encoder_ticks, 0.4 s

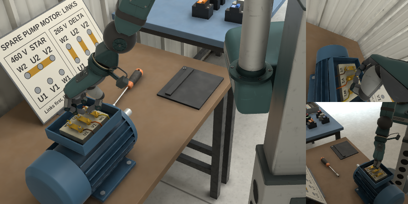R joints -93 40 111 -9 -7, 18 561 227, 7 1 -100, -15 99 0, 0, tips 18 35 106, 19 55 108, 6 45 64. Torso joints 774. Base. Camera -720 336 868, 77 5 -64, 1 -100 -6
988,2509,3315,1946,1973,0,18,35,106,19,55,108,6,45,64,774,0,0,2048

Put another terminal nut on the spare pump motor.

984,2521,3315,1931,1977,0,18,38,104,20,52,106,6,45,64,774,0,0,2048
